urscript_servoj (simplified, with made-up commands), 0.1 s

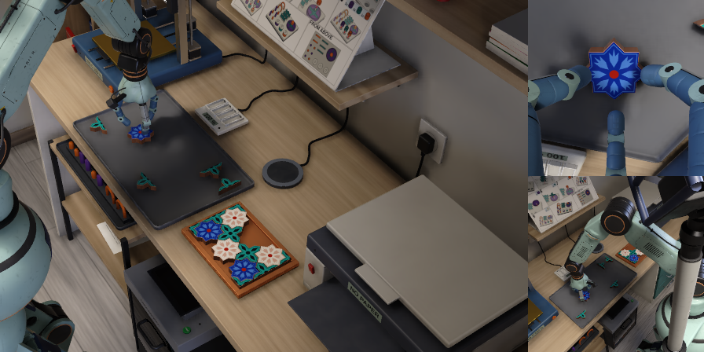R joints -26 42 101 -6 31 -49, 441 222 47, 0 0 -100, 18 98 0, 51, tips 0 -34 146, 29 17 146, -29 17 147. Torso joints 288. Base. Camera -239 -1265 1372, 43 59 -68, 82 -57 3
servoj([-0.4453, 0.7284, 1.7642, -0.1070, 0.5406, -0.8591])
rq_move(163)
set_thumb([0.000, -0.034, 0.146])
set_index([0.029, 0.017, 0.146])
set_middle([-0.029, 0.017, 0.147])
set_torso([0.288])
set_base([0.000, 0.000, 0.0000])

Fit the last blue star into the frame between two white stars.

servoj([-0.4423, 0.7476, 1.7599, -0.1086, 0.5252, -0.8594])
set_base([0.000, 0.000, -0.0001])
